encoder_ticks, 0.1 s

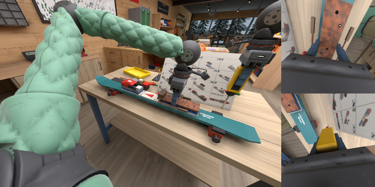R joints 132 37 -112 110 -58 85 -25, 666 -105 1049, 0 0 -100, 100 0 0, 42. L joints -47 139 65 130 117 -75 -12, 538 103 947, 0 0 -100, -100 0 0, 55. Torso joints 444. Base. Camera 136 48 1223, 70 45 -55, 54 -84 0
3550,2474,778,3299,1390,3016,1762,42,1509,3627,2786,3529,3383,1198,1916,55,444,0,0,2048

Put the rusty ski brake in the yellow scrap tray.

3551,2474,779,3299,1391,3017,1762,32,1523,3618,2796,3515,3404,1175,1897,45,444,0,0,2048
